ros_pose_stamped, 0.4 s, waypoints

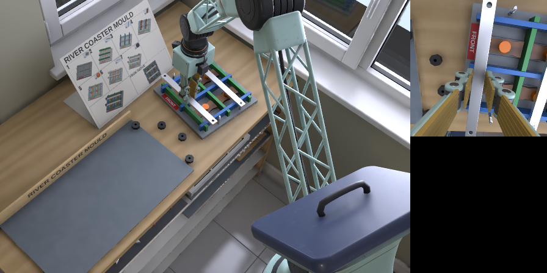R 737 -316 907, 0 2 -100, -13 -99 -2, 23. Camera 72 567 2289, 30 -47 -83, -76 -65 9
pose: {position: {x: 0.7375, y: -0.3164, z: 0.9072}, orientation: {x: -0.998, y: 0.063, z: 0.001, w: 0.009}}
gripper: {position: 0.0230}

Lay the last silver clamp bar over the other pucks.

pose: {position: {x: 0.7412, y: -0.3647, z: 0.8997}, orientation: {x: -0.998, y: 0.070, z: 0.001, w: -0.001}}
gripper: {position: 0.0003}
